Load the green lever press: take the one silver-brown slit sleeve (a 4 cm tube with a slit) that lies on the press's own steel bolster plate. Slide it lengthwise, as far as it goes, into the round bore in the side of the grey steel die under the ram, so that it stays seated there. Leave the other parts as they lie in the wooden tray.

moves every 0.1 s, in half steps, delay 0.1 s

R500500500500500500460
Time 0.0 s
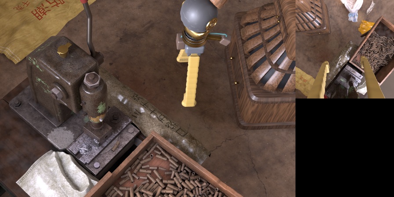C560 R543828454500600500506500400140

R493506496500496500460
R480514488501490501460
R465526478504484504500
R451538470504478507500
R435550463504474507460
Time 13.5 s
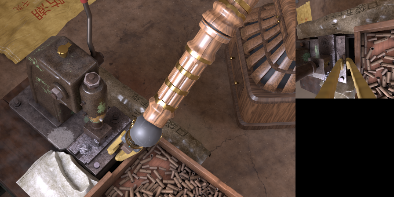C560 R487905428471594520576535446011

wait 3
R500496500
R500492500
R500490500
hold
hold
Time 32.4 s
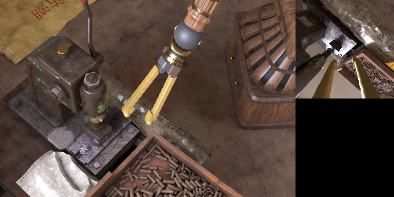C560 R505871445452570447583555497070

done
